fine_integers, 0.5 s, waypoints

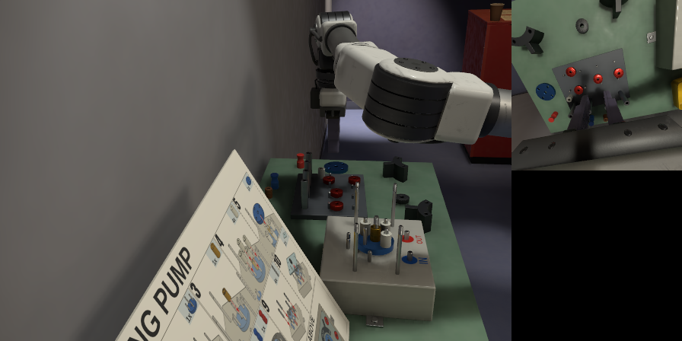R 684 -256 979, -1 1 -100, 1 100 1, 26. Base. Camera 645 715 1348, 19 -90 -40, -98 -18 -5
68437,-25574,97861,-90,-31286,-130,2644,0,0,0

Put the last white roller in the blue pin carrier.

71485,-33977,92704,-4363,-30958,-24,2644,-20,5,0
